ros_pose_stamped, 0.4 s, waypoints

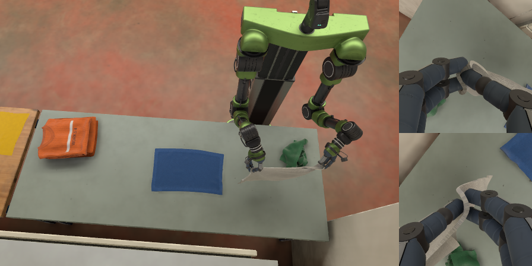R 538 -137 1174, 36 0 -93, -59 -78 -23, 0, tips 0 -10 146, 12 7 148, -12 5 148. L 487 239 1181, 45 -7 -89, 42 -86 28, 0, tips 0 4 140, 12 -6 144, -12 -5 144. Base. Camera 986 -404 2599, -40 -2 -91, -9 100 2
right_pose: {position: {x: 0.5381, y: -0.1367, z: 1.1744}, orientation: {x: -0.926, y: 0.329, z: -0.173, w: 0.063}}
right_gripper: {position: 0.0000}
right_thumb: {thumb_x: 0.0000, thumb_y: -0.0095, thumb_z: 0.1464}
right_index: {index_x: 0.0115, index_y: 0.0074, index_z: 0.1478}
right_middle: {middle_x: -0.0115, middle_y: 0.0047, middle_z: 0.1477}
left_pose: {position: {x: 0.4868, y: 0.2394, z: 1.1814}, orientation: {x: 0.941, y: 0.245, z: 0.213, w: 0.093}}
left_gripper: {position: 0.0000}
left_thumb: {thumb_x: 0.0000, thumb_y: 0.0036, thumb_z: 0.1404}
left_index: {index_x: 0.0115, index_y: -0.0060, index_z: 0.1443}
left_middle: {middle_x: -0.0115, middle_y: -0.0055, middle_z: 0.1438}
base: {forward: 0.0000, left: 0.0000, turn_left: 0.000}

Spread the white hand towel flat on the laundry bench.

right_pose: {position: {x: 0.4772, y: -0.1450, z: 1.1636}, orientation: {x: -0.924, y: 0.334, z: -0.176, w: 0.066}}
right_thumb: {thumb_x: 0.0000, thumb_y: 0.0205, thumb_z: 0.1292}
right_index: {index_x: 0.0115, index_y: -0.0159, index_z: 0.1351}
right_middle: {middle_x: -0.0115, middle_y: -0.0175, middle_z: 0.1356}
left_pose: {position: {x: 0.4748, y: 0.2624, z: 1.1623}, orientation: {x: 0.928, y: 0.318, z: 0.181, w: 0.063}}
left_thumb: {thumb_x: 0.0000, thumb_y: -0.0105, thumb_z: 0.1325}
left_index: {index_x: 0.0115, index_y: 0.0077, index_z: 0.1372}
left_middle: {middle_x: -0.0115, middle_y: 0.0081, middle_z: 0.1370}
